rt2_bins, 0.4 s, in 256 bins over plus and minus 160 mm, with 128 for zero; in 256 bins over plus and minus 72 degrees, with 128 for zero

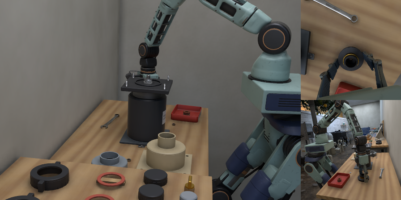R 454 -296 20, 0 0 -100, 39 -92 0, 87. Camera 507 1360 571, -4 -96 -28, -100 3 4

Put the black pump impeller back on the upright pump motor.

0 128 128 133 128 128 130 112
